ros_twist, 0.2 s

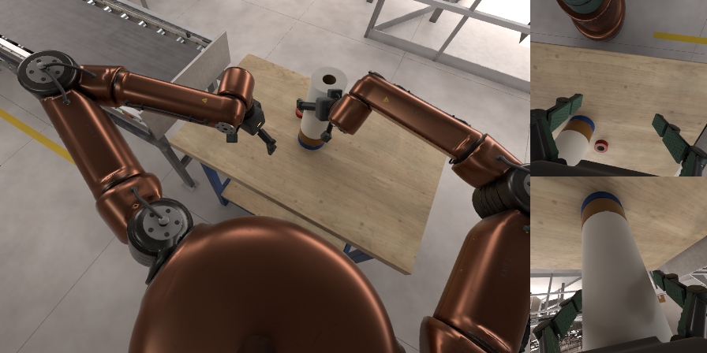R 676 161 194, 64 42 -64, -55 84 0, 133. L 452 293 149, 17 -3 -98, 15 99 0, 138. Camera 79 31 820, 37 22 -90, 50 -86 0

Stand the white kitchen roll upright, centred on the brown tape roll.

right_twist: {linear: {x: 0.000, y: 0.000, z: 0.000}, angular: {x: 0.00, y: 0.00, z: 0.00}}
right_gripper: {position: 0.138}
left_twist: {linear: {x: 0.000, y: 0.000, z: 0.000}, angular: {x: 0.00, y: 0.00, z: 0.00}}
left_gripper: {position: 0.138}
